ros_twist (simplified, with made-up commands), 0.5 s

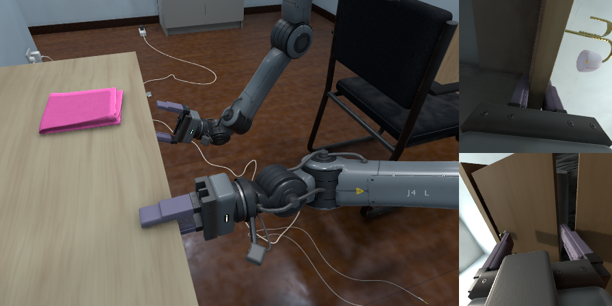R 452 -222 581, 91 -1 42, 42 0 -91, 94. L 505 233 719, 100 0 0, 0 0 100, 27. Base. Camera 482 505 1081, -25 -70 -67, -95 33 1

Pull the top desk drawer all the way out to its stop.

right_twist: {linear: {x: 0.040, y: 0.000, z: 0.020}, angular: {x: 0.00, y: 0.00, z: 0.00}}
right_gripper: {position: 0.094}
left_twist: {linear: {x: 0.000, y: 0.000, z: 0.000}, angular: {x: 0.00, y: 0.00, z: 0.00}}
left_gripper: {position: 0.000}
cmd_vel: {linear: {x: 0.000, y: 0.000}, angular: {z: 0.000}}
